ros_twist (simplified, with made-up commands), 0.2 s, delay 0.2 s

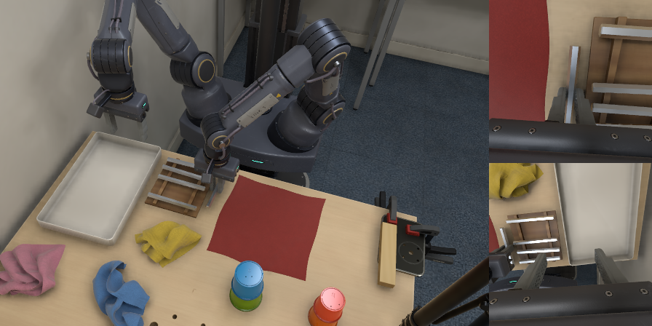R 422 -222 216, 0 0 -100, 1 -100 0, 70. L 369 -9 23, 0 1 -100, -2 -100 -1, 13. Base. Camera 1049 234 988, -63 -16 -76, -31 95 6

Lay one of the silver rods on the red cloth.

right_twist: {linear: {x: 0.001, y: 0.003, z: 0.003}, angular: {x: 0.00, y: -0.02, z: 0.52}}
right_gripper: {position: 0.026}
left_twist: {linear: {x: 0.008, y: 0.029, z: 0.067}, angular: {x: 0.00, y: 0.00, z: -0.29}}
left_gripper: {position: 0.000}
cmd_vel: {linear: {x: 0.000, y: 0.000}, angular: {z: 0.00}}
